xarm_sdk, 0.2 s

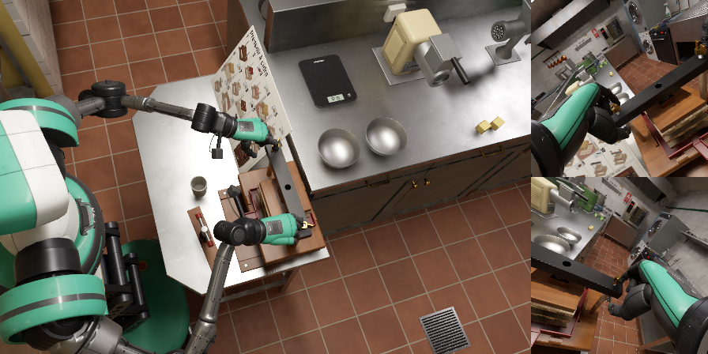R 555 -116 287, 34 8 -94, 93 -14 33, 29, tips 15 17 124, 14 79 125, 7 43 74, -10 40 66, -21 39 60. L 562 116 287, 31 -18 -93, -93 13 -33, 29, tips 15 -18 124, 15 -80 125, 6 -43 74, -10 -40 66, -22 -39 60. Base. Camera 288 -431 1424, 20 37 -90, 95 -30 9
right.set_servo_cartesian([555.1, -116.4, 287.2, 160.5, -7.1, 84.1])
right.set_gripper_position(256)
right.move_thumb(15.0, 17.3, 124.4)
right.move_index(13.6, 79.2, 125.5)
right.move_middle(6.5, 43.3, 74.4)
right.move_ring(-9.9, 40.3, 66.1)
right.move_little(-21.0, 39.3, 59.6)
left.set_servo_cartesian([562.4, 116.0, 286.9, -160.3, -7.4, -100.4])
left.set_gripper_position(257)
left.move_thumb(15.1, -17.5, 124.0)
left.move_index(14.9, -80.0, 125.4)
left.move_middle(6.5, -43.2, 74.0)
left.move_ring(-9.7, -40.0, 65.9)
left.move_little(-21.5, -38.7, 59.6)
base.move(0.0, 0.0, 0.0)

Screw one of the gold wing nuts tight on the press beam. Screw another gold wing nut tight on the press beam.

right.set_servo_cartesian([567.6, -101.6, 286.2, 160.7, -7.1, 84.5])
right.set_gripper_position(234)
right.move_thumb(15.2, 17.9, 124.4)
right.move_index(14.9, 73.1, 125.5)
right.move_middle(6.5, 43.3, 73.7)
right.move_ring(-9.9, 40.1, 65.8)
right.move_little(-20.7, 39.3, 59.8)
left.set_servo_cartesian([553.6, 132.7, 286.7, -160.4, -7.4, -100.5])
left.set_gripper_position(235)
left.move_thumb(15.1, -17.2, 124.1)
left.move_index(14.8, -75.5, 125.4)
left.move_middle(6.5, -43.3, 73.7)
left.move_ring(-9.7, -39.9, 65.9)
left.move_little(-21.3, -38.7, 59.6)
